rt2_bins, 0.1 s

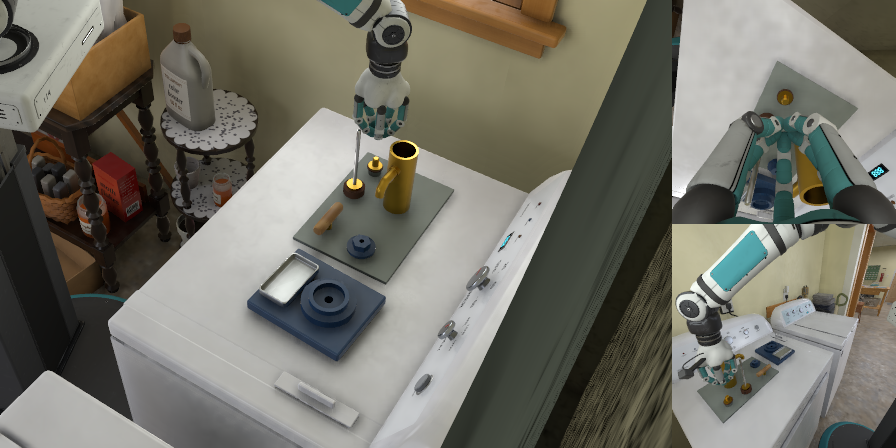R 713 208 131, 0 0 -100, 68 -73 0, 6, tips 0 -11 146, 10 -3 145, 7 9 145, -6 9 145, -10 -4 145. Base. Camera 791 -1041 1190, -8 68 -73, 98 17 5

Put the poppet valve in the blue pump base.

0 128 129 121 128 128 128 255 128 121 131 136 125 132 133 134 132 123 135 132 121 125 131 128 128 128
